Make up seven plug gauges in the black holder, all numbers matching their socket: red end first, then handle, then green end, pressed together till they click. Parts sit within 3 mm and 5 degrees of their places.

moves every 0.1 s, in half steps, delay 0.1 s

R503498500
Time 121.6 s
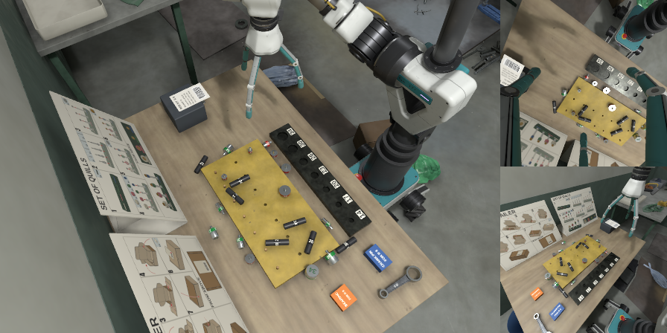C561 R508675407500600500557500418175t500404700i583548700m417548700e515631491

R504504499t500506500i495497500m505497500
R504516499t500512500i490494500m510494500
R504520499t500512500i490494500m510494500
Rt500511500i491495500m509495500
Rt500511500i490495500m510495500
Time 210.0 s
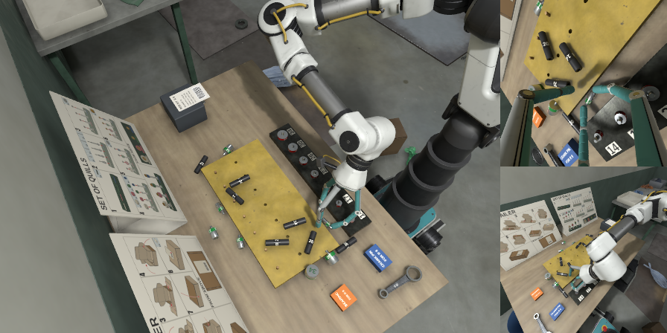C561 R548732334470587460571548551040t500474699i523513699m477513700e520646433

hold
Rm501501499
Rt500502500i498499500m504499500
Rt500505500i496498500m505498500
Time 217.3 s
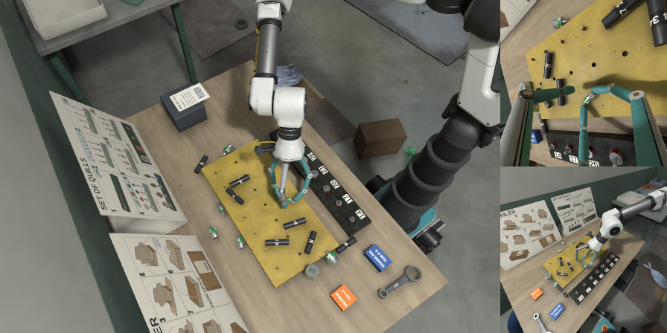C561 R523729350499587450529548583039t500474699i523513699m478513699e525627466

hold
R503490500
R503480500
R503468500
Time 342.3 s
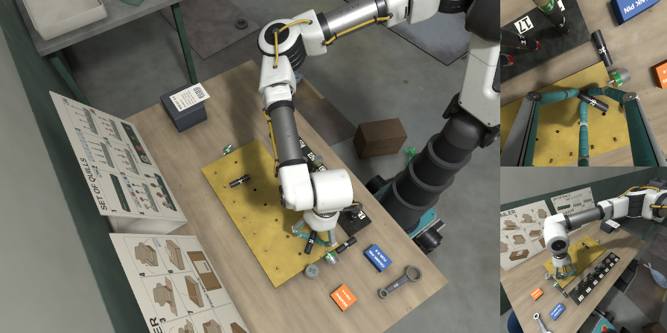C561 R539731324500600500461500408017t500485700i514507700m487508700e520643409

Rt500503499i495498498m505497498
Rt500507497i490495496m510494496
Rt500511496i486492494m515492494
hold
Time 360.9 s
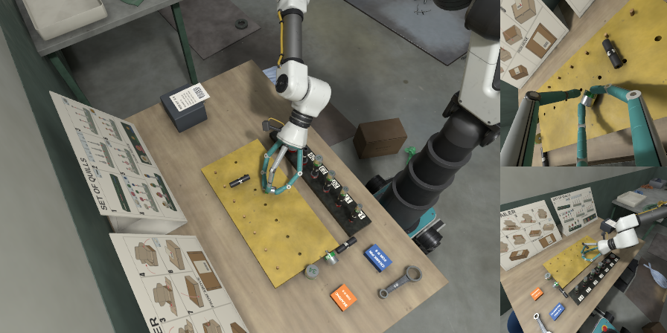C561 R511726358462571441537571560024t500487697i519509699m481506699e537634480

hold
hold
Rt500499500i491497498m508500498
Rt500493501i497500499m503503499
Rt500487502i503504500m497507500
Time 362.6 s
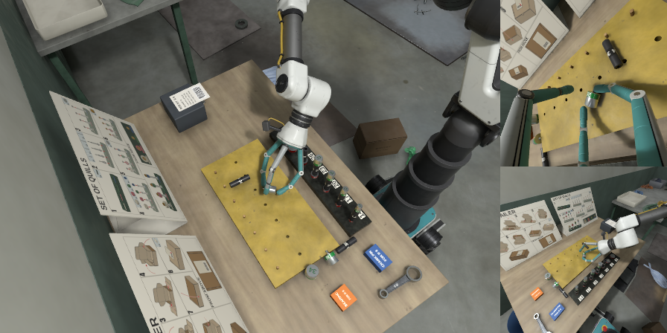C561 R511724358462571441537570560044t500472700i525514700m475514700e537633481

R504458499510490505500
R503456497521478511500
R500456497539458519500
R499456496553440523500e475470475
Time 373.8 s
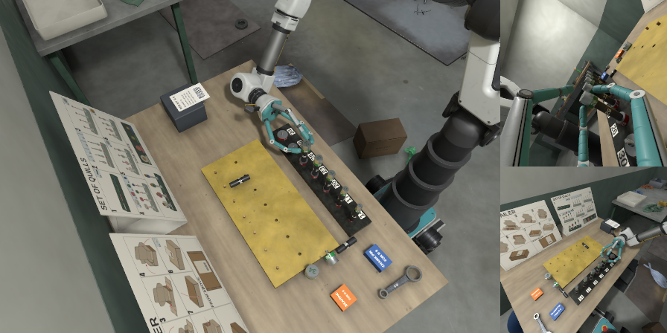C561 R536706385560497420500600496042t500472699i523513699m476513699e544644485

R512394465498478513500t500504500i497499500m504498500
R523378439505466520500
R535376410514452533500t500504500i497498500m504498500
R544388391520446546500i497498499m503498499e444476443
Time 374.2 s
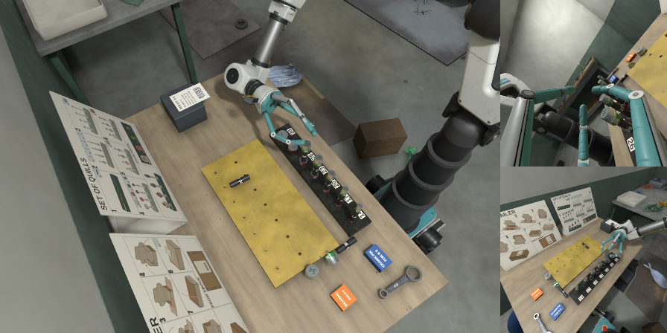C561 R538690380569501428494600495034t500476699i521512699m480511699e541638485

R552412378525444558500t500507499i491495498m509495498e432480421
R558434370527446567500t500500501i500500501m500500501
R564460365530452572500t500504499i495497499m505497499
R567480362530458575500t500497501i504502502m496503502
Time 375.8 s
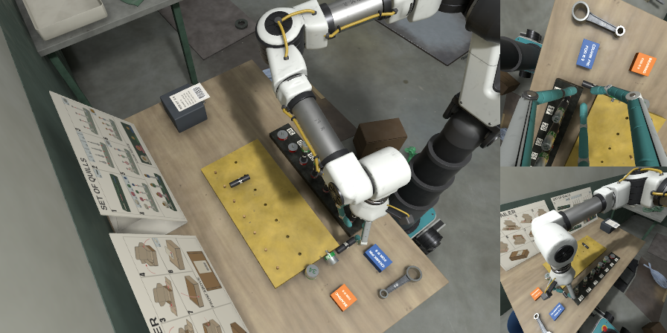C561 R566721322503600498409502458030t500478700i519511700m482511700e519632397

R506542495504500504500
R504520499
hold
R504500499
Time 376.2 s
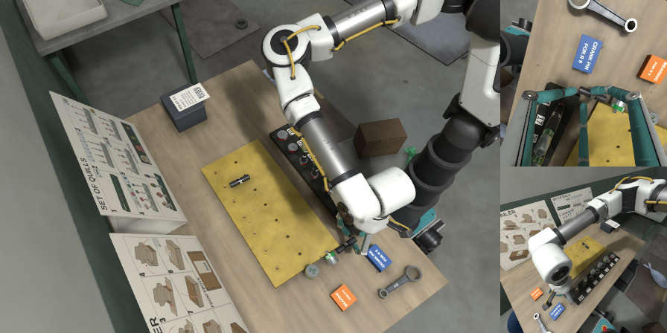C561 R567728321500600500410500457030t500478700i519511700m482511700e521635394

hold
hold
R503508500
R503520500
R503530500
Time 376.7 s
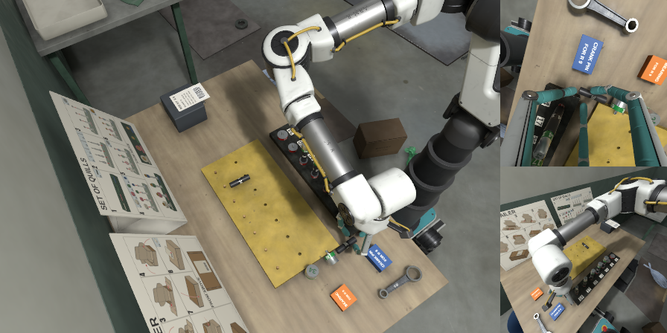C561 R567730321500600500410500457030t500478700i519511700m482511700e521635394

R501532499
R501526499
R503518500
R503510500
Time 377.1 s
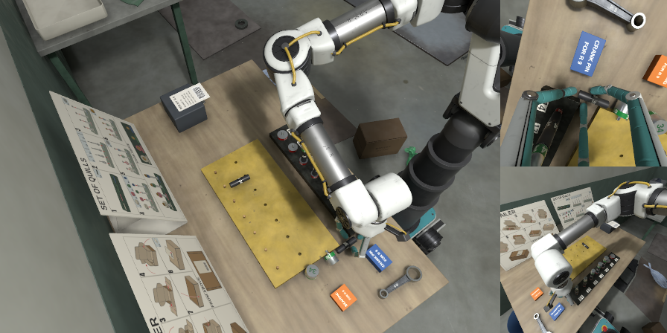C561 R567734321500600500410500457030t500478700i519511700m482511700e522638394

hold
hold
Rt500503500i497498500m503498500
Rt500506500i495497500m505497500
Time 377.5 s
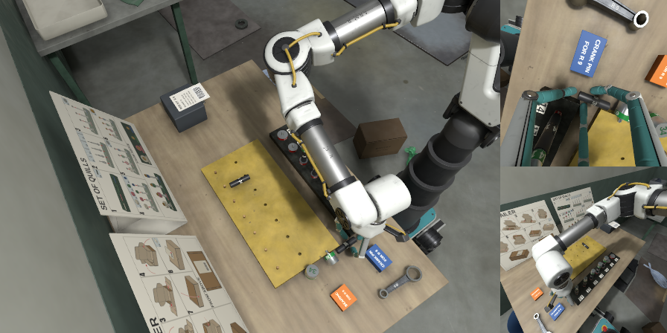C561 R567735321500600500410500457029t500479700i518510700m482510700e522638394

hold
Rt500506500i495497500m505497500
Rt500506500i495497500m505497500
Rt500501500i495497500m501500500
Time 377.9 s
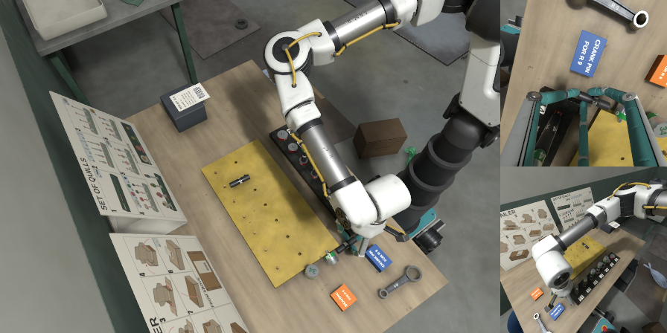C561 R567735321500600500410500457017t500486700i513508700m487507700e522638394

Rt500504498i494497497m505497497
Rt500508497i489494495m511494495
Rt500511496i486493494m515492494
Rm513493495
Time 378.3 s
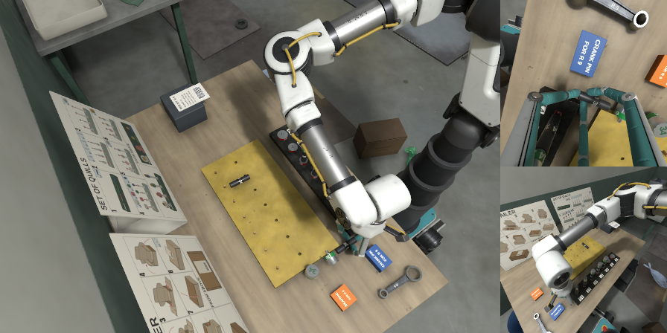C561 R567735321500600500410500457013t500488699i513506700m489506699e522638394

Rt500508497i485493494
Ri484493494
Ri484494494
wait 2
R503492500t500509497i482493493m514493495
R503484500m515493495
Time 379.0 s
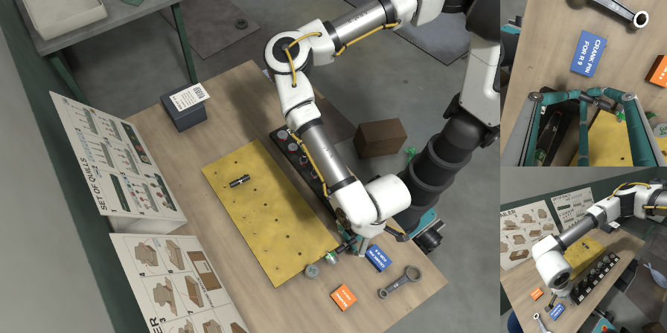C561 R567735321500600500410500457013t500489699i513506699m489506699e522638394

R503474500i481493493m515493494
R500464500500502500500
R493450501500512500500
R477440504500528503500
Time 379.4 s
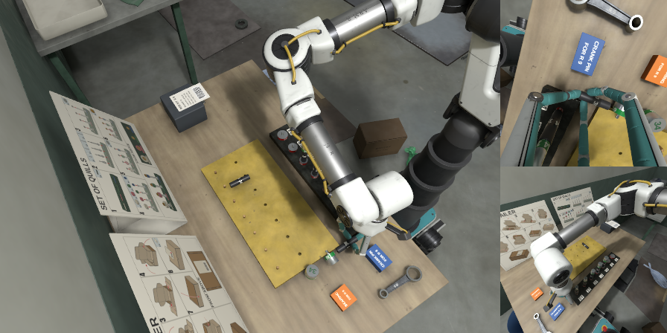C561 R566730321500600500409500458012t500489698i512507699m489506699e521636394

R437446511501558504500
R400464517500584506500m517494494
R381484523500596506500
R387498521500590506500
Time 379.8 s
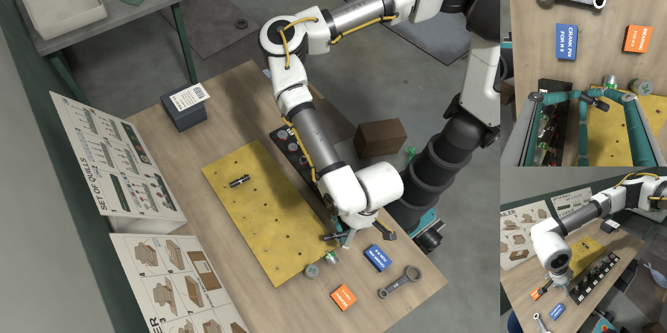C561 R553724323498600500400498495012t500489698i512507699m488506699e518632402

R420514515500566506500
R454528509500540506500
R483532502500518503500m518495494e501510507
R496530501
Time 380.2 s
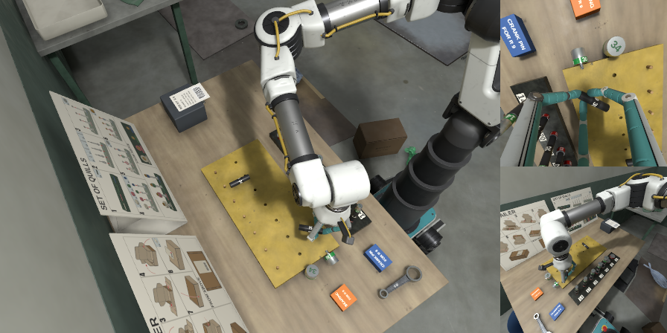C561 R542727326496600501403496524012t500489698i512507699m488506699e518634406

R501522499
R503516500
R501508499499500501500
hold
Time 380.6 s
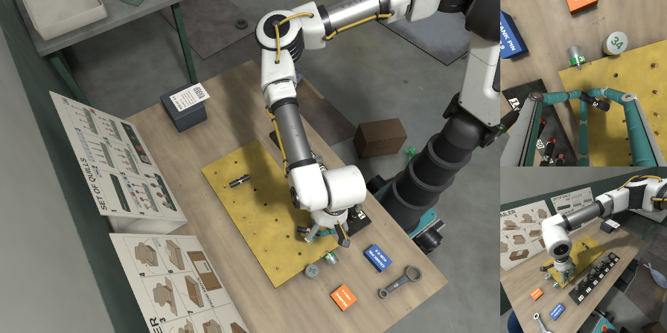C561 R542730325496600501403496525012t500490698i512507699m488507699e518635406

hold
hold
Rt500505498i486494494m514496495
R504496499t500502500i495498499m505499499
Rt500499500i501500500m499500500
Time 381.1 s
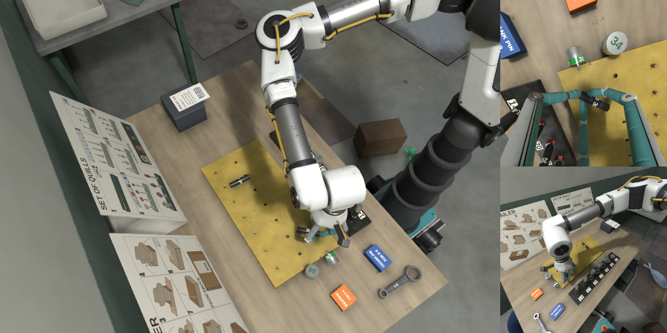C561 R542731325496600500403496525013t500489698i512508699m488507699e518635406

Rt500499500i501501500m499501500
R503496500t500498500i501501500m499501500
Rt500498500i501501500m498501500
Rt500494500i504502500m496503500
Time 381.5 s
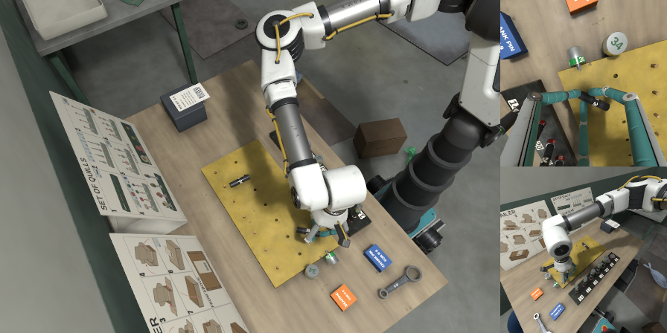C561 R542730325496600500403496525018t500487699i514509700m486508700e518635406

Rt500493501i505503500m495503500
Rt500493501i504502500
hold
R503494500
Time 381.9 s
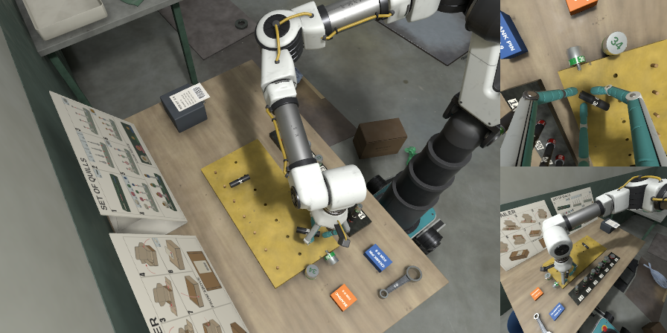C561 R542730325496600500403496525030t500479699i519511700m481511700e518635406

R503486500
R504476499
R504466499
R501462499500512500500
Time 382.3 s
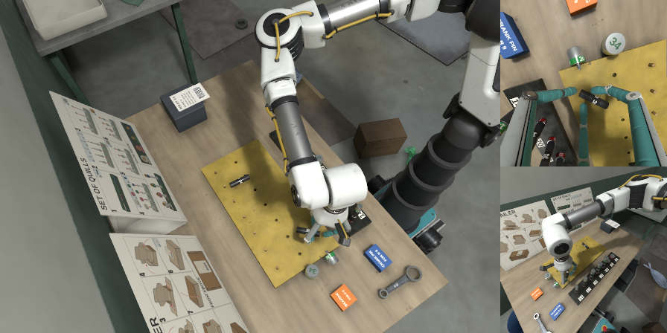C561 R542727325496600500403496525031t500479699i519511700m481511700e518633406

R500462500500532500500
R499466501499562499500t500501500i499499500m501499500
R496472501497592500500
R491478502496616498500
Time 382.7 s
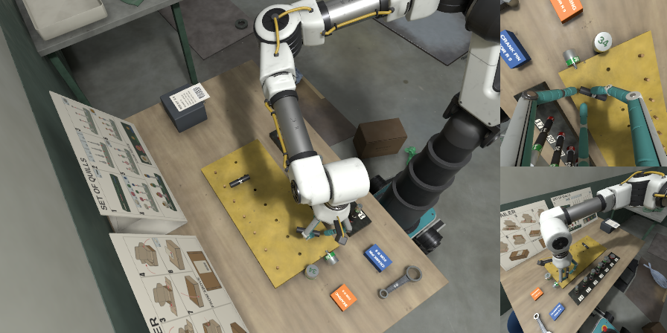C561 R542722325497600501414497550029t500479699i518511700m482510700e517632408

R487484504497626500500
R484488503496632498500
R484490503497632500500
R483492505496632501500
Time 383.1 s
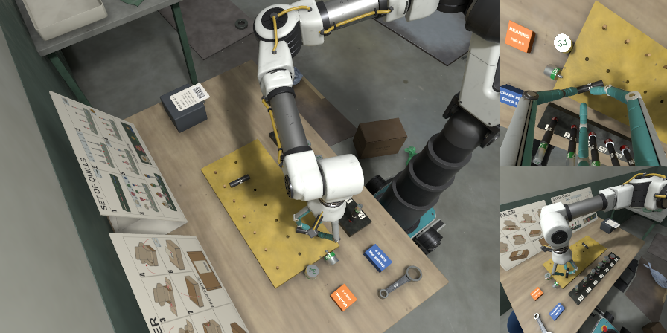C561 R539720326498600501467499594028t500479699i518510700m482510700e517634410

R483494505497632500500
R481498506497632500500e500510518
R481498503497634500500
R483500505497634500500
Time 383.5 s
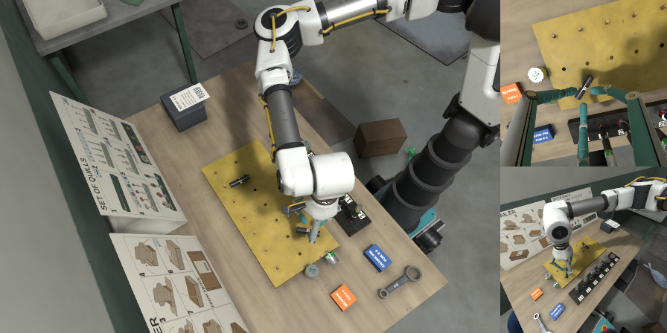C561 R536720327499600500538501592028t500479699i518510700m482510700e517636413

R483502505499634499500
R483504505499632499500
R483506505500632500500
R487510504500626500500
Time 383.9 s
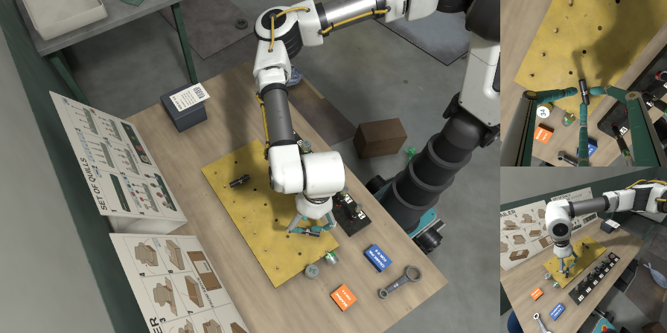C561 R533720328500600500590500543028t500479699i518510700m482510700e518639415

R490512504500614500500
R493514501500594500500
R496518501500572500500
R499516499500548500500
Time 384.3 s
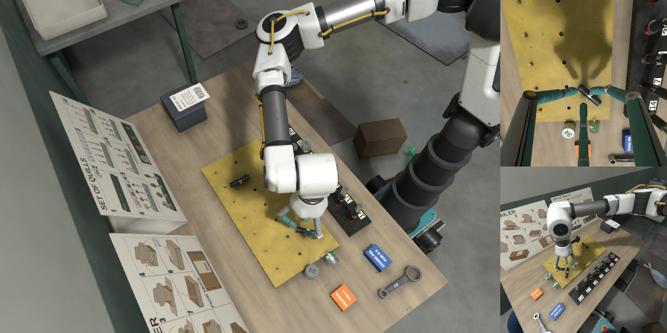C561 R531723328500600500599500488028t500479699i518510700m482510700e519643416

hold
hold
hold
R503498500
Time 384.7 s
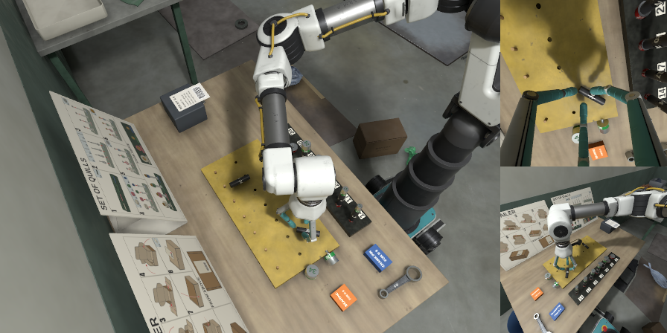C561 R531725328500600500597500477028t500479699i518510700m482510700e519644416

hold
R503500500
R503508500
R503518500500502500500
R503528500
R501530501
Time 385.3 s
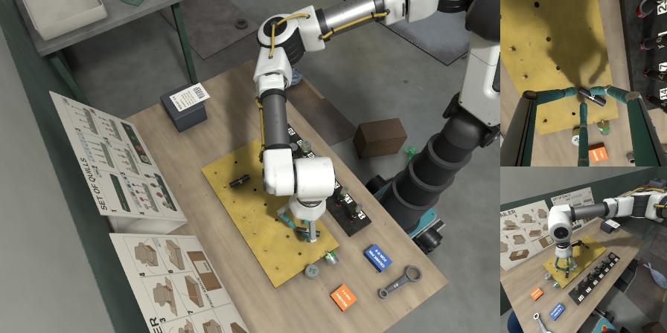C561 R531727328500600500597500477028t500479699i518510700m482510700e520645416

R503526500
R503518500
R501510499
hold
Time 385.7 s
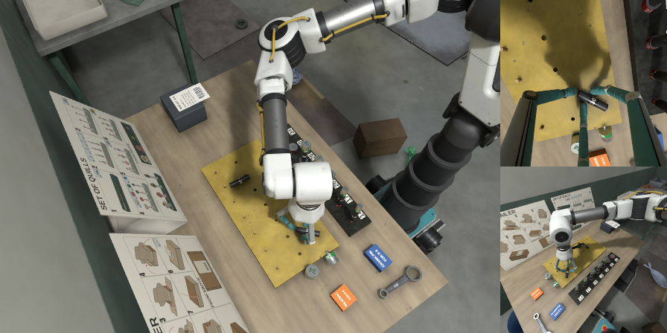C561 R531731328500600500597500476028t500479699i518510700m482510700e520647416

hold
R503498500t500503500i497498500m503498500
Rt500505500i495497500m505497500
Rt500505500i495497500m505497500
Rt500505500i495497500m505497500
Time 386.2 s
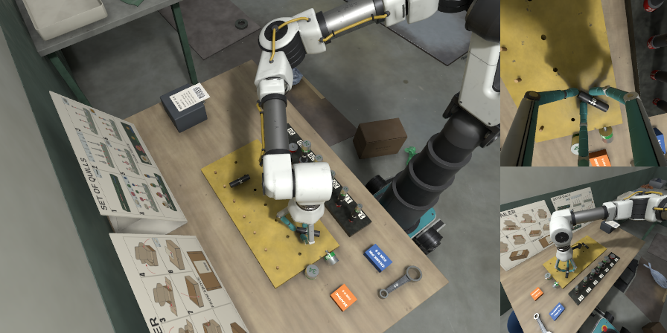C561 R531731328500600500597500476019t500484699i514508700m486508700e520647416

Rt500505500i495497500m505497500
Rt500501500i494497499m501500499
Rt500503498i493497497m506497497
Rt500507497i488494495m511494495
